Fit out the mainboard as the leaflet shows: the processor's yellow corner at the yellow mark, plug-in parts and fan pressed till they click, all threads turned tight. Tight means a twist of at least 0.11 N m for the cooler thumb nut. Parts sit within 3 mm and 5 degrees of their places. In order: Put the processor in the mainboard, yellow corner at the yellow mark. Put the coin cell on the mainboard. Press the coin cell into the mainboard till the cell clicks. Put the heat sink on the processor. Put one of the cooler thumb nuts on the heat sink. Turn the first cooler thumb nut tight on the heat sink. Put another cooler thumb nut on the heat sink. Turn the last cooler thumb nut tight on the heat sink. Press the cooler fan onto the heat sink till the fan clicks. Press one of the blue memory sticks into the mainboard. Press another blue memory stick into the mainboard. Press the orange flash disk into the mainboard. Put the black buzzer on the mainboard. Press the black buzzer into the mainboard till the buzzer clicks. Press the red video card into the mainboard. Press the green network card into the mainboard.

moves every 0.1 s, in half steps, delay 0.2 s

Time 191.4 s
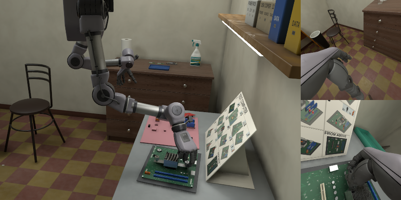C522 R551662490500600500542500409011t515533624i522559625m505559625r488543556l472540551e460599521 L476640684538592507576473441096t515512623i526395624m505394625r484394622l460398603e400594639

Rm500488494
hold
Rt504524491i499486495m500490495
R500500500500502500500t503519493i499489496m500492496
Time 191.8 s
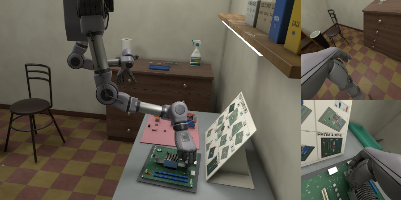C522 R551662490500600500533500405011t514533624i522559626m505559625r488543556l472540551e463599523 L476640684538592507576473441096t515512623i526395624m505394625r484394622l460398603e400594639

R500500500500514500500t504521492i499488495
R500500500500526500500t504520493i499489496
R502500500500532500500
R500500500500532502500t505522492i499487495m500490495
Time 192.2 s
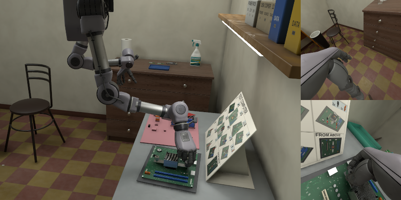C522 R551662490500600500524500403012t514533624i522559625m505560625r488543556l472540551e465599524 L476640684538592507576473441096t515512623i526395624m505394625r484394622l460398603e400594639

R500500500500522502500t505525491i499486495m500488495
Rt506528489i499485494m500486494
hold
Rt505527489m500486493
